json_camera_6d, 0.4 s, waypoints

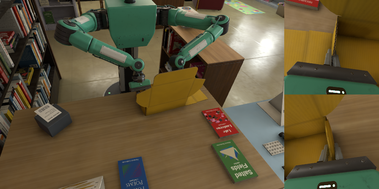R 2 43 1008, 14 96 23, -95 20 -23, 20. L 223 11 1082, 13 95 29, -96 20 -22, 3. Base. Camera 750, 3 -74 -67
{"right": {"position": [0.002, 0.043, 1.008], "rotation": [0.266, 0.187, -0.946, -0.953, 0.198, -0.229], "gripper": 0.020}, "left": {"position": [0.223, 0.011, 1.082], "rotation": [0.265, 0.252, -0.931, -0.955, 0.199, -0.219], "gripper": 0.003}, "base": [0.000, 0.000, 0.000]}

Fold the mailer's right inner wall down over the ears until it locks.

{"right": {"position": [-0.006, 0.049, 1.009], "rotation": [0.265, 0.192, -0.945, -0.956, 0.179, -0.232], "gripper": 0.000}, "left": {"position": [0.224, 0.021, 1.092], "rotation": [0.246, 0.251, -0.936, -0.960, 0.199, -0.199], "gripper": 0.000}, "base": [0.000, 0.000, 0.000]}
